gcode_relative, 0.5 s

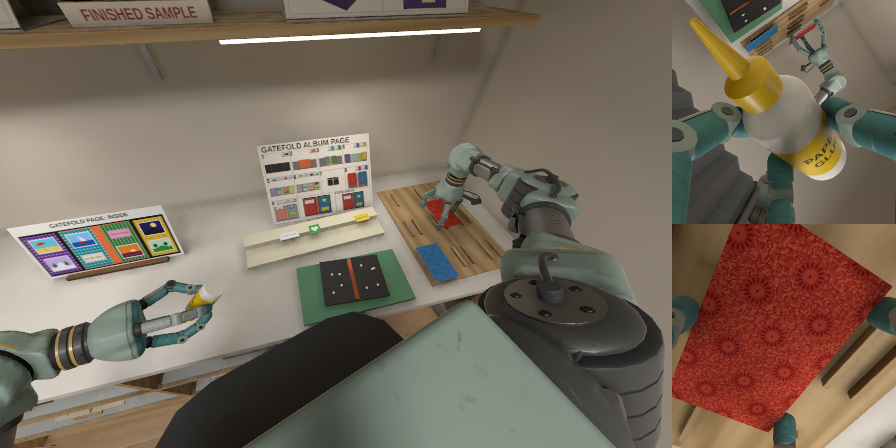R 428 -667 71, 0 -1 -100, 22 98 0, 113, tips 0 -65 147, 55 32 147, -55 33 147. L 359 106 257, 4 -94 -34, 99 0 12, 35, tips 0 34 146, 18 -11 144, -17 -13 144. Base. Head -29 49. Camera 94 -39 685, 58 -31 -75, -48 -88 0

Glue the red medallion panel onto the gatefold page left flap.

T1 G91 G1 X-0.3 Y-0.3 Z7.7 A0.0 B0.0 C0.0 S108.9
T1 M100 (thumb) 0.0 1.4 0.0
T1 M100 (middle) 0.6 -1.1 -0.2
T2 G91 G1 X0.3 Y-0.1 Z-0.1 A0.0 B0.0 C0.0 S19.7
